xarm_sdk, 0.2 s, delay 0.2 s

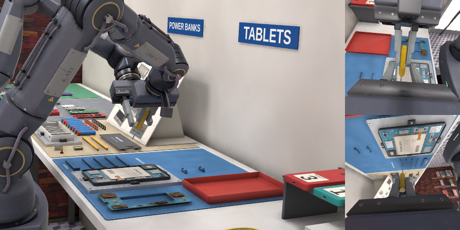R 443 15 1025, -1 71 -70, -100 -1 0, 15. L 442 37 1008, 1 -71 -71, -100 -1 -1, 40. Base. Camera -86 -1355 1301, 40 90 -18, 92 -40 4
right.set_servo_cartesian([442.8, 15.4, 1024.8, -179.9, 45.6, -89.4])
right.set_gripper_position(115)
left.set_servo_cartesian([442.2, 36.8, 1008.2, -179.6, -45.0, -90.0])
left.set_gripper_position(310)
base.move(0.0, 0.0, 0.0)

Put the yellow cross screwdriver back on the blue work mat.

right.set_servo_cartesian([442.8, 15.7, 1025.1, -179.9, 45.6, -89.4])
right.set_gripper_position(0)
left.set_servo_cartesian([441.9, 36.8, 1008.5, -179.5, -45.0, -90.0])
left.set_gripper_position(1)
base.move(-0.1, 0.1, 0.0)
